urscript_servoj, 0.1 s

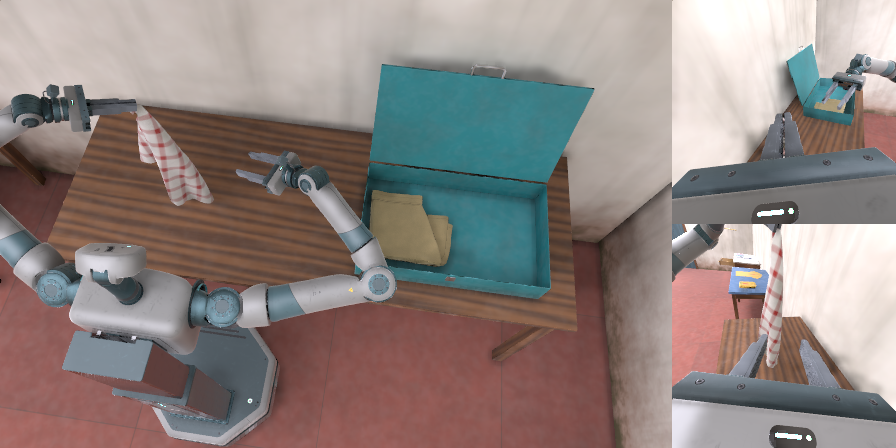R joints 101 77 -76 122 134 -46 -28, 514 -209 1255, 32 87 -38, 94 -34 0, 61. L joints 125 57 -83 112 118 -45 6, 560 112 1423, 47 -81 -34, -87 -50 0, 4. Torso joints 687. Base. Camera -274 -590 2601, 42 5 -91, 14 -99 1
servoj([1.7633, 1.3367, -1.3268, 2.1346, 2.3306, -0.8056, -0.4916]) # right
rq_move(134) # right
servoj([2.1818, 0.9906, -1.4420, 1.9607, 2.0599, -0.7849, 0.1025]) # left
rq_move(247) # left
set_torso([0.687])
set_base([0.000, 0.000, 0.0000])

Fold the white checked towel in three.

rq_move(242) # left
